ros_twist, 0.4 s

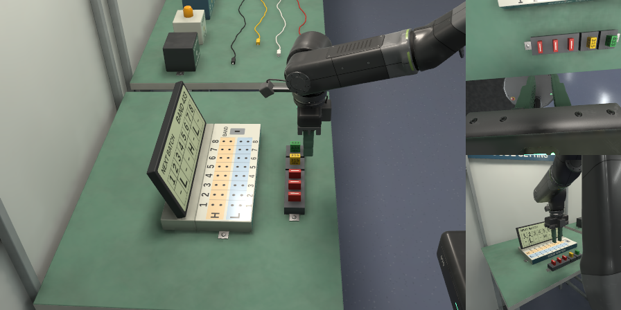R 470 -191 184, 0 -1 -100, -5 -100 1, 24. Base. Camera 544 747 947, 7 -77 -64, -100 -4 -7

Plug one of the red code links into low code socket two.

twist: {linear: {x: 0.048, y: 0.030, z: -0.186}, angular: {x: 0.02, y: 0.00, z: -0.02}}
gripper: {position: 0.024}
cmd_vel: {linear: {x: 0.000, y: 0.000}, angular: {z: 0.000}}
